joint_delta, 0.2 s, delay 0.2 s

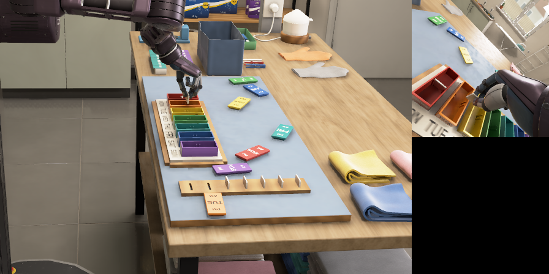R joints 90 16 -120 111 40 -72 112, 470 17 98, 0 0 -100, 100 1 0, 1, tips 12 33 104, 20 46 105, 5 46 105, -8 35 50, -18 34 45. Torso joints 745. Base. Camera 219 -1770 773, 16 90 -41, 99 -15 5

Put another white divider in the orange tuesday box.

R504456489471514507520499t500506498i499496500m500498499r500500500l500500500 T501 B500500500
